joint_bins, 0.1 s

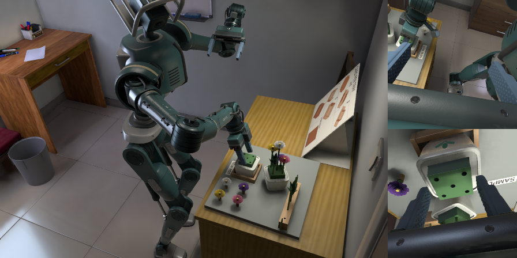R joints 91 48 -112 122 59 -73 96, 429 -192 111, 33 -8 -94, 24 97 0, 65. L joints 56 36 -21 127 -65 88 -15, 306 66 408, -16 -83 -54, -98 18 1, 110. Torso joints 451. Base. Camera 480 -1176 1026, -20 76 -62, 98 20 -6

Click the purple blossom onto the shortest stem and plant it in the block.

131 135 129 130 130 128 123 113 128 128 128 128 128 128 128 255 128 128 128 128
